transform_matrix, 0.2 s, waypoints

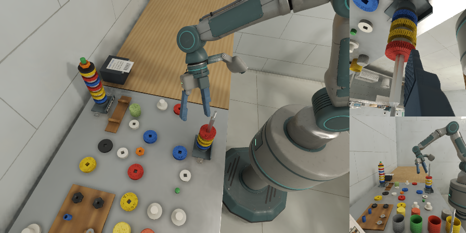R 431 195 175, -47 38 -80, -72 -69 9, 72. Camera 384 591 714, 21 -51 -83, -90 -44 4
matrix: 0.518 -0.717 -0.466 0.431 -0.617 -0.691 0.377 0.195 -0.592 0.092 -0.800 0.175; gripper: 0.072

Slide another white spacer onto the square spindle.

matrix: 0.276 -0.892 -0.358 0.491 -0.727 -0.437 0.530 0.218 -0.629 0.114 -0.769 0.172
